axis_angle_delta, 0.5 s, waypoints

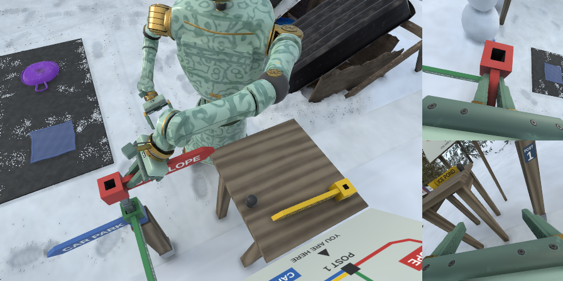R 310 -215 695, 66 68 -31, 62 -73 -29, 110. L 734 -76 1000, 46 -53 -72, -75 -66 0, 16. Base. Camera 921 193 1565, -54 -15 -83, -28 96 1

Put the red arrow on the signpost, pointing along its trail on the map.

right position: 0.0 0.0 0.0; rotation: -0.39 -0.92 0.08 0.1
left position: 0.0 0.0 -7.4; rotation: 0.94 0.35 0.00 0.4; gripper: 0.0
base: 0.0 0.0 0.0
